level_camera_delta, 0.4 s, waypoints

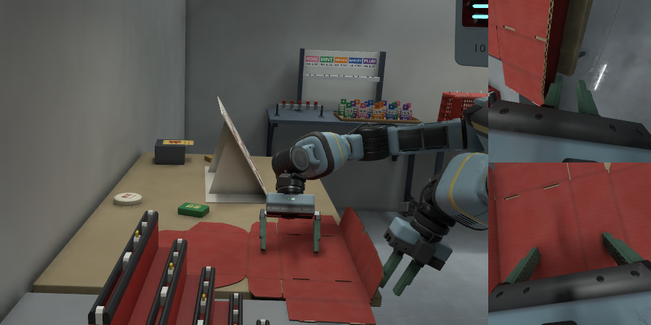R 122 466 1098, -1 81 -59, -100 0 2, 109. L 301 458 910, -43 90 1, 90 43 -1, 26. Base. Camera 484, 1 24 97, 100 -4 0

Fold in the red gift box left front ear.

R502519498501500501501 L474489508500500500524 B500500500
